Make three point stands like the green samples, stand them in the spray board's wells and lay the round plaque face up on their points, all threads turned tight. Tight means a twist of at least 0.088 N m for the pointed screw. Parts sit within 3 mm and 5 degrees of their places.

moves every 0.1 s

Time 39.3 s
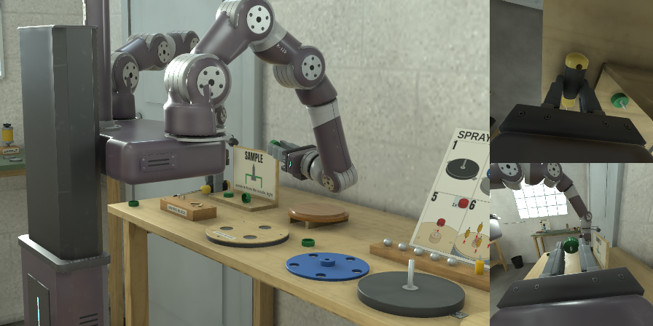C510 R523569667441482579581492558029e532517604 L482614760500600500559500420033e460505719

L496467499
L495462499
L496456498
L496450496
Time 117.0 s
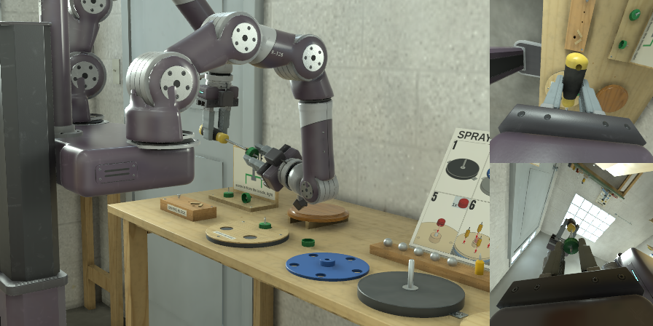C510 R508568637442483579435569467029e530511583 L486563668494599509580500559033e445458639

R499499500537511451500
R499499499536510451500
R499499499535510452500
R499499499536511452500
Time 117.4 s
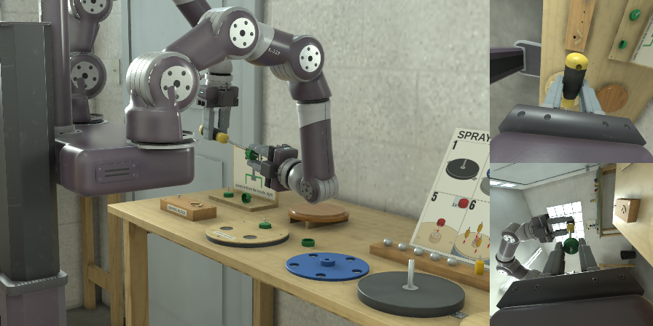C510 R508568638442483579499598520029e528512582 L486563668494599509580500559033e445458639

R499500500536511452500
R499499500536510452500 L499501499
R499499499536510451500 L499503499
R499499499535511452500e497500498 L500502498
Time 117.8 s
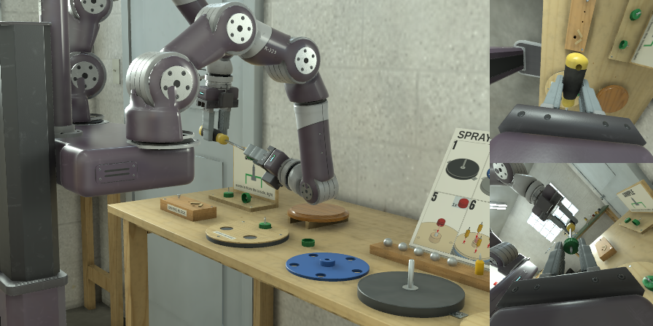C510 R508569638442482579562553557029e526513581 L486563668494599509580500559033e446459639

R499499499533510454500 L502500497
R499499500521506471500 L503500495
R499499500508502489500 L503501494
L502500495
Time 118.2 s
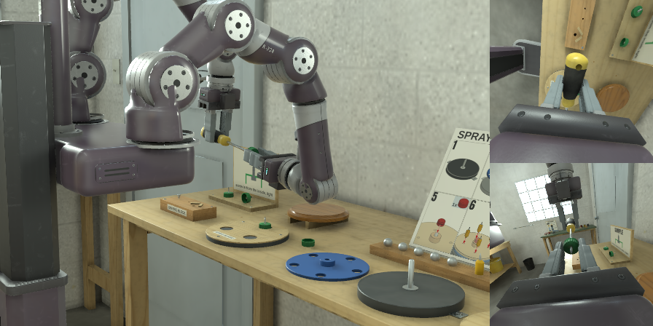C510 R508569638442483580581501559029e525513580 L487564667494599509580500559033e447459639

R499499500
hold
hold
R498499501486496520500
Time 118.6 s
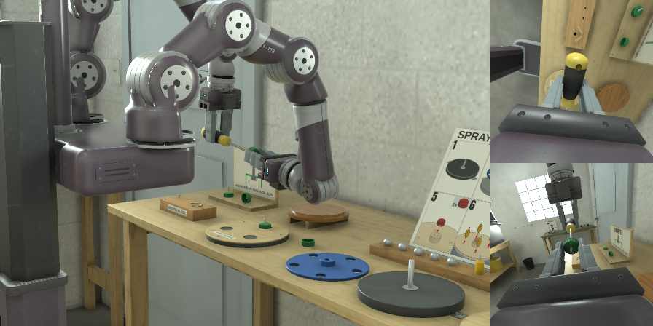C510 R508569637442483580581501559029e525513580 L487564666494599509580500560033e447459638

R498499501471491540500
R498499500465490548500
R498499500464490548500
R498499501464489549500
